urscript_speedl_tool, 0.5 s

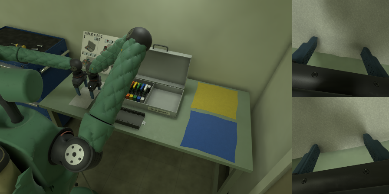R -327 963 1071, -4 100 2, 30 -1 96, 90. L -428 965 1102, 5 100 -2, -30 0 -96, 91. Base. Camera 1835, 2 68 73, 100 -3 0

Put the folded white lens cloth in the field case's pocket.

speedl(in_tool([0.000, 0.001, 0.014, 0.00, 0.00, 0.00]), a=5) # right
rq_move(46) # right
speedl(in_tool([0.000, -0.001, 0.014, 0.00, 0.00, 0.00]), a=5) # left
rq_move(45) # left
set_base([0.000, 0.000, 0.000])
